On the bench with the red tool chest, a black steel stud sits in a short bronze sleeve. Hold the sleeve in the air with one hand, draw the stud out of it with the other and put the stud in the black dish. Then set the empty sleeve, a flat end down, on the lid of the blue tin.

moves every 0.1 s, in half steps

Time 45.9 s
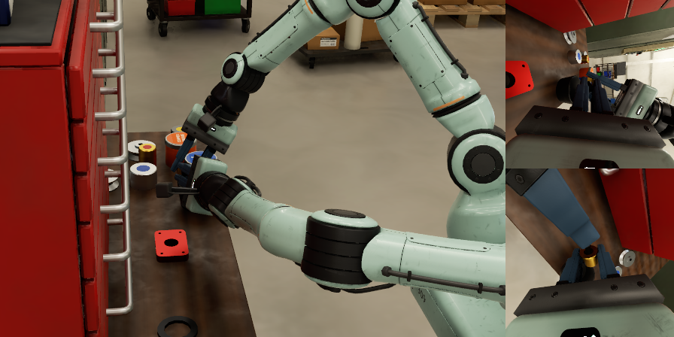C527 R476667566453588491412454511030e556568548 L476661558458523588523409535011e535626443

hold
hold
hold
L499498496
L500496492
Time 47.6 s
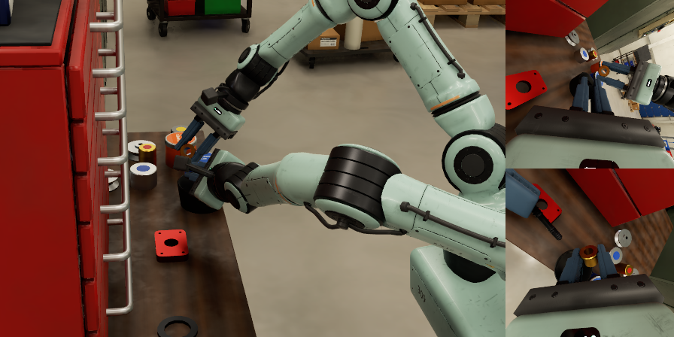C527 R476664583440579488426451546030e559571555 L482661557456535583549432555011e539607449

R501488570468542518500 L517516553468508536500e554454610
R502490566467542519500 L517514553468508536500e560464609
R503490562467542519500 L517514555466508536500e566474611
R503492560467544519500 L519514555466508534500e570486609
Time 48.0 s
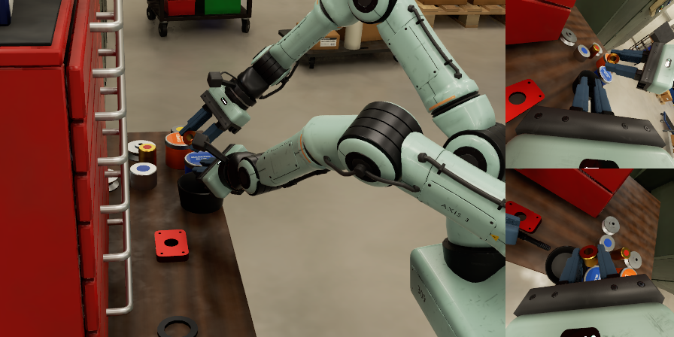C527 R476663594429569490446456572030e560574560 L485664567453541578564456563011e548600467

R502494556468544518500 L517514555466508534500e577498607
R503496554468542518500 L517514553468508534500e578510601
R503494550468542518500 L518514551468508534500e575520590
R504496548469540518500 L516512549470508532500e567528578
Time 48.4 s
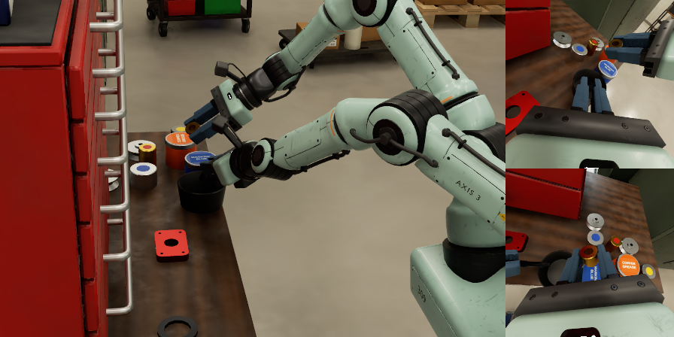C527 R477662603420560496471467590030e561576564 L488667576448546572574482565011e561601484

R503496542472536516500 L513510542476506527500
R503498535477530513500 L511508533481504522500
R503498525483522511500 L509506523486502515500
R502498517489514506500 L505504513492502510500
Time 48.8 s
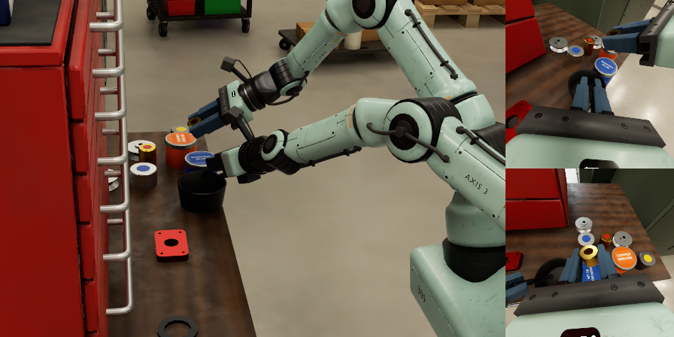C527 R477661609416554503489478597030e562578566 L490668581444547568577499564011e569606493

R500500508495508503500 L503502507
hold
hold
hold
hold
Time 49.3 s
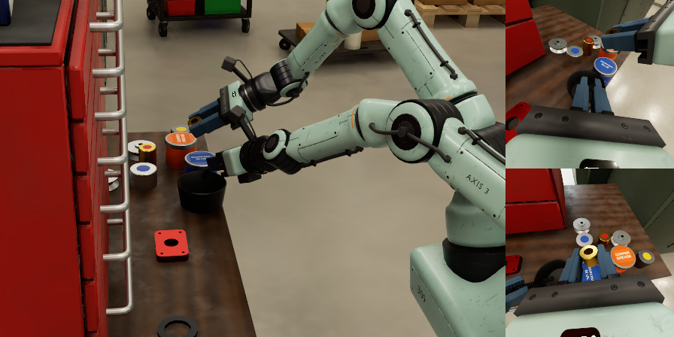C527 R477661610415553504492479597030e562578566 L490668582443547568577500564011e570607494

L497506503
L492514507
L487528514
L484540517
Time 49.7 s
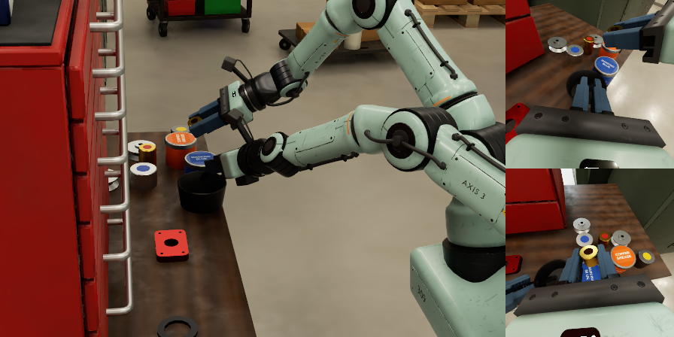C527 R477661610415553504492479597030e562578566 L489671583443547568577500564011e568610494

L483548521
L484550519
L487544514
L490536508500500500500
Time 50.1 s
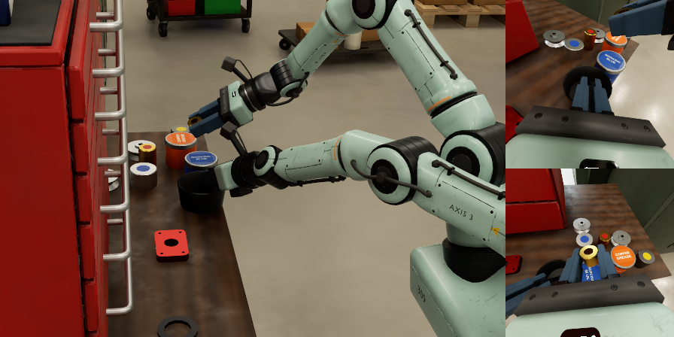C527 R477661610415553504492479597030e562578566 L486679586443547568577500564011e564623493

L495526503
L498518502
hold
hold
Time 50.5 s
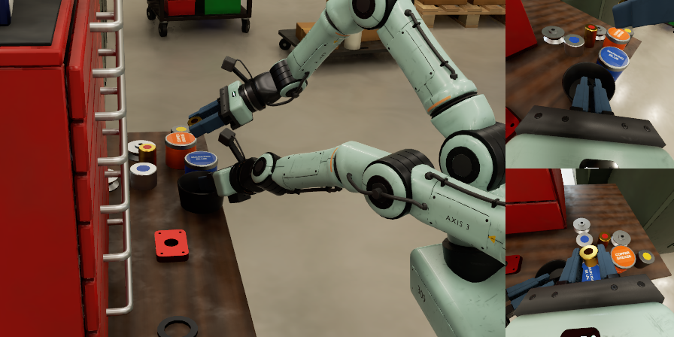C527 R477661610415553504492479597030e562578566 L485682586443547568577500564011e563628493

hold
L500500500500500500515
hold
hold
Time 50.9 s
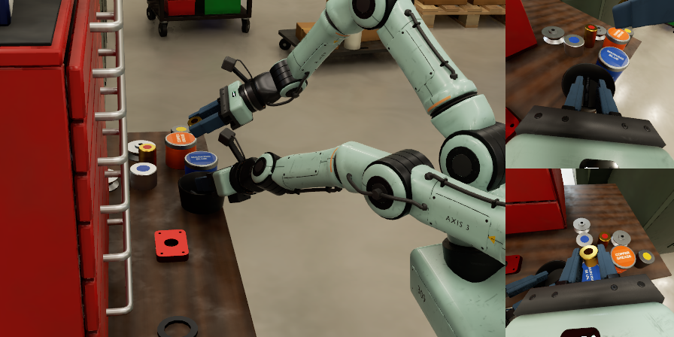C527 R477661610415553504492479597030e562578566 L485682586443547568577500564026e563629492

hold
hold
hold
L502500498
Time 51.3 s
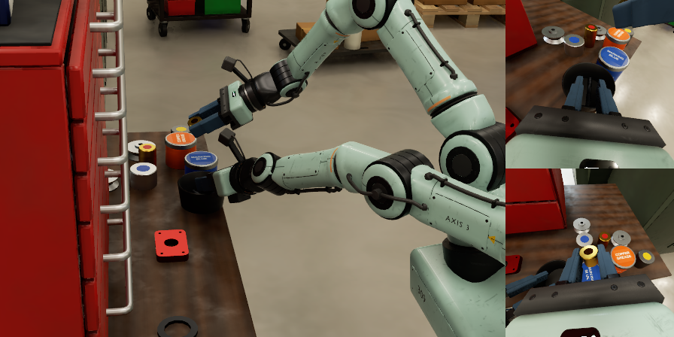C527 R477661610415553504492479597030e562578566 L485682586443547568577500564026e563629492

L507494497
L512480490
R502500500497500503500 L519458480
R502502500495502505500 L527438463e549386519
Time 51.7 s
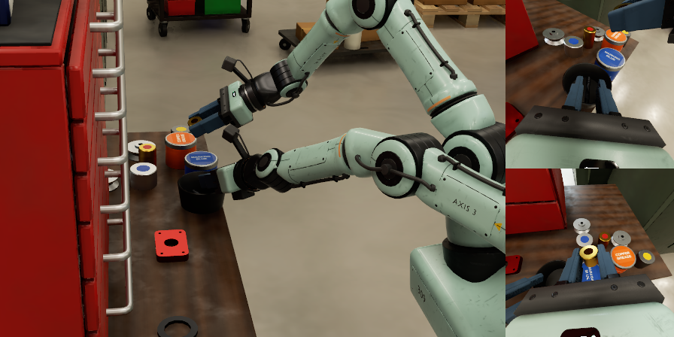C527 R477661610415552504492480598030e562578566 L488678584444547568577500564026e566621494

R504508501491504512500 L534418440498498500500e561360511
R504512501488506518500 L539410416497496497500e565348494
R508518502485508523500 L534418389492490492500e555350473
R508520502482508527500 L527438367488486487500
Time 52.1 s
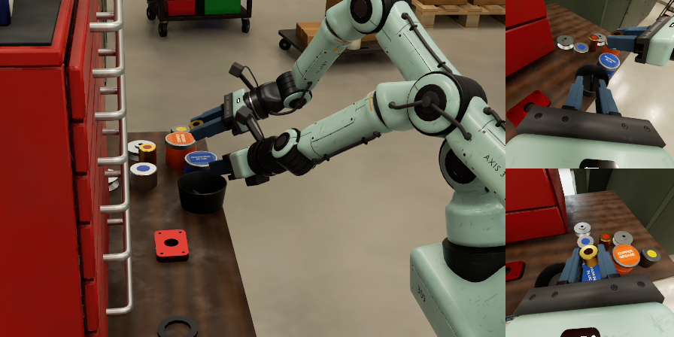C527 R478664610410544503497487599030e562581569 L494664570442549565575500566026e576597494

R508524502481508529500 L520456351487484485500
R508526502481508529500 L515466346485482484500
R507532504484508525500 L512470343485482484500
R507534504487506522500e489548524 L511472345485482482500
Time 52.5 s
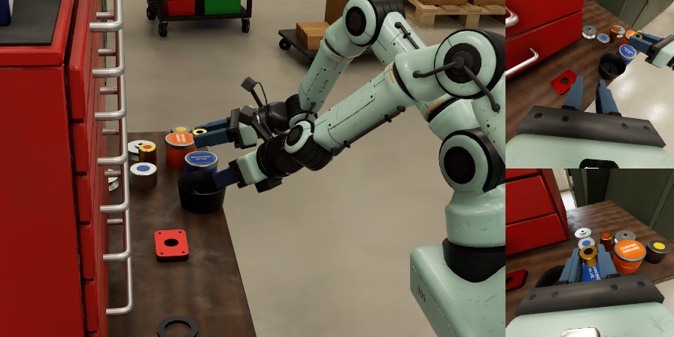C527 R479669610404529504503497600030e561588574 L496657543441559555568500574026e581577484

R503534503491504514500 L512474351485484484500
R502532500 L512476361485484484500
R500526500 L511480382486488487500
R502518500 L509484404490490490500
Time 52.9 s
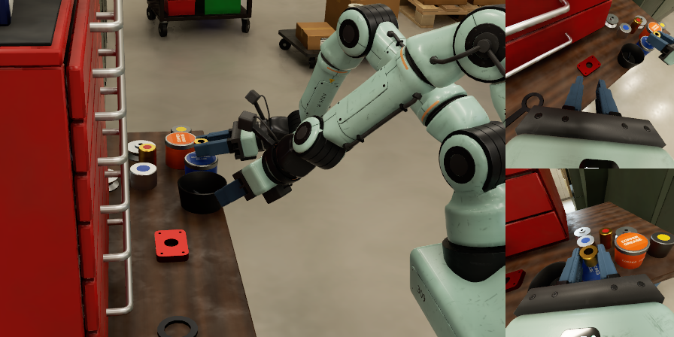C527 R480674610403524504504500600030e559595577 L498653521442568545561500579026e581565468

R502510500 L507488432493492492500
L503492456495494495500
R500502500 L501496478
hold
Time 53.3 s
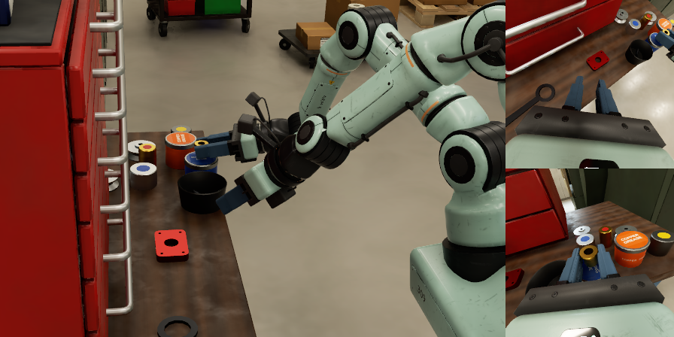C527 R480675610403525504504500600030e559596577 L498652513442570541558500581026e581561461

hold
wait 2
R500504500
R500508500
R500512500 L500500500
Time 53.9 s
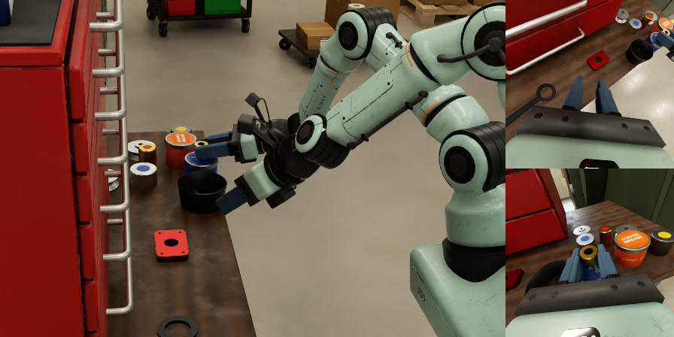C527 R480675610403525504504500600030e559596577 L498652513442571541558500581026e581561460

R500512500
R500512500
R500510500
R500510500
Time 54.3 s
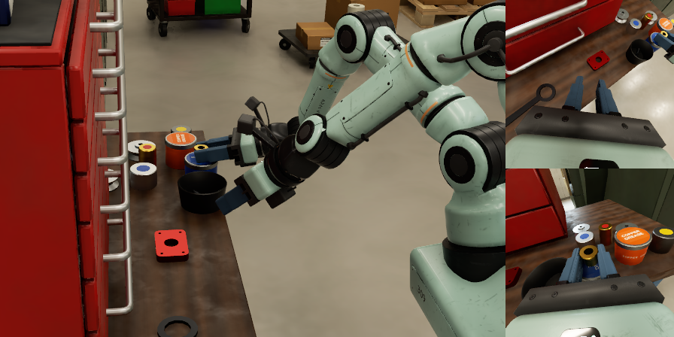C527 R480677610403525504504500600030e558598578 L498652513442571541558500581026e581561460

R500508500
R500510500
R500500500
hold
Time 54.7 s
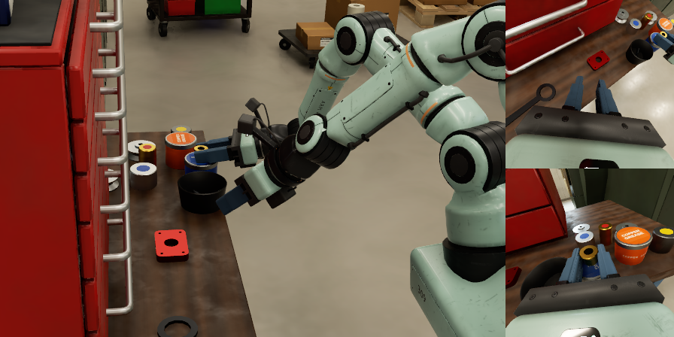C527 R480678610403524504504500600030e558599578 L499652513442570541558500581026e581561460

hold
hold
hold
hold
R500500500500500500515 L499500494500498500500
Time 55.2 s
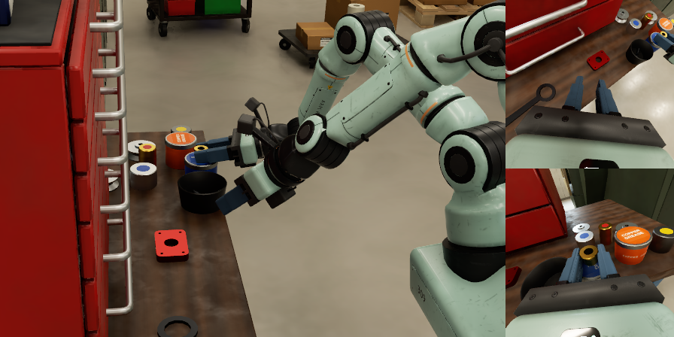C527 R480678610403525504504500600033e558598578 L498652513442571541558500581026e581561460

L499500484500496500500
L501498467500492500500
L501498449500488500500
R502494500 L501498431500484500500
